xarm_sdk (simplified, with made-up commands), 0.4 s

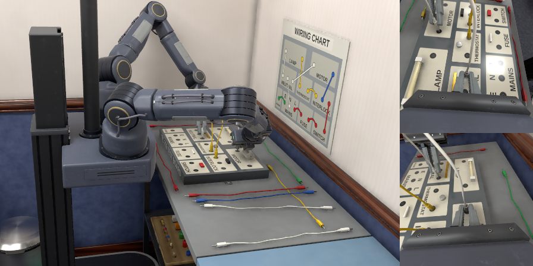R 508 1 66, 0 77 -64, 100 0 0, 11. L 408 160 65, 0 -62 -78, -100 0 0, 10. Base. Camera -104 -1508 750, 27 89 -37, 96 -27 6
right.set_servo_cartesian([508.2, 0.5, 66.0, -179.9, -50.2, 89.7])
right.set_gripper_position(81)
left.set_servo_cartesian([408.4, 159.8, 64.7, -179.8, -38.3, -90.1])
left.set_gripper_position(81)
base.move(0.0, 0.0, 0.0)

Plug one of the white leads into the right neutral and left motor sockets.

right.set_servo_cartesian([507.9, 1.1, 54.2, -180.1, -49.8, 89.8])
right.set_gripper_position(3)
left.set_servo_cartesian([407.7, 159.4, 52.9, -179.9, -38.2, -90.1])
left.set_gripper_position(3)
base.move(0.2, 0.2, 0.0)
